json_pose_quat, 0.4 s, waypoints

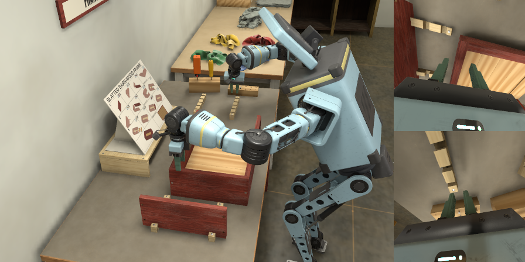R 560 -304 76, 4 -23 -97, 98 18 0, 20. L 507 531 173, 0 -1 -100, 17 -99 1, 50. Base. Camera -59 1610 1117, 35 -76 -55, -92 -39 -3
{"right": {"position": [0.560, -0.304, 0.076], "rotation": [0.090, 0.637, 0.762, -0.076], "gripper": 0.020}, "left": {"position": [0.507, 0.531, 0.173], "rotation": [0.003, 0.996, 0.084, 0.000], "gripper": 0.050}, "base": [0.000, 0.000, 0.000]}

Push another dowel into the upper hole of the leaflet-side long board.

{"right": {"position": [0.604, -0.355, 0.087], "rotation": [0.187, 0.623, 0.743, -0.157]}, "left": {"position": [0.518, 0.534, 0.174], "rotation": [0.000, 0.997, 0.084, 0.003]}}
